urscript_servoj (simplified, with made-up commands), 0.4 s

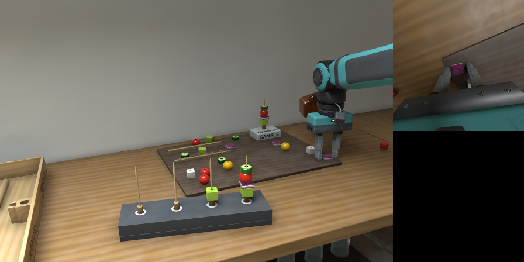R joints -7 6 99 0 75 1, 708 83 25, 0 0 -100, -11 99 0, 39. Base. Camera -182 475 419, 95 -3 -32, -4 -100 -5
servoj([-0.1275, 0.1055, 1.7211, 0.0019, 1.3105, 0.0189])
rq_move(165)
set_base([0.000, 0.000, 0.0000])

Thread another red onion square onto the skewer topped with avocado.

servoj([-0.1273, 0.1055, 1.7207, 0.0017, 1.3118, 0.0187])
rq_move(202)
